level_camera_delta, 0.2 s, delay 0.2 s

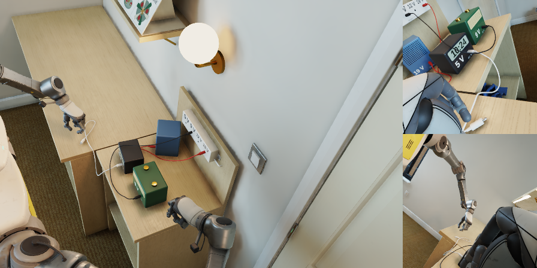R 38 1138 673, -40 87 30, -59 -49 65, 0, tips 22 48 87, 19 51 134, 6 47 80, -11 43 71. L -425 1335 1199, -5 99 -13, -95 0 31, 12, tips 16 -31 122, 18 -71 124, 6 -47 80, -11 -43 71. Base. Camera 2153, 9 73 68, 99 -13 0

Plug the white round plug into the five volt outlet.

R500500500t500501500i500500500m500500500r500500500 L516521482500499500499t500500500i500500500m500500500r500500500 B500500500
